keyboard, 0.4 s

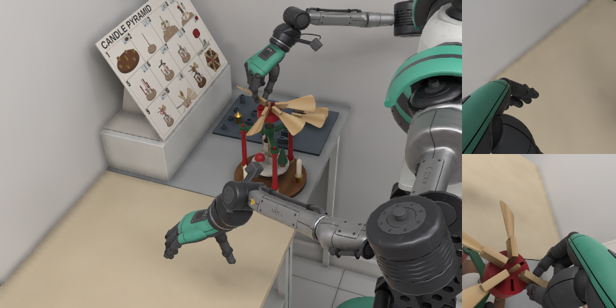R 37 814 1258, -11 99 -2, -81 -10 -58, 3, tips 15 36 124, 16 62 125, 7 45 63, -10 43 56, -22 42 51. L -102 848 754, 1 100 0, 94 -1 -35, 96, tips 15 12 123, 21 -106 124, 4 -106 125, -13 -107 122, -28 -104 102. Base. Camera 1075, -3 62 78, 100 6 0

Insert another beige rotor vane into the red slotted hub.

R> r12 z4 thumb 0 -2 0 index 0 -1 0 middle 0 -2 8 ring 0 -3 8 little 0 -1 4
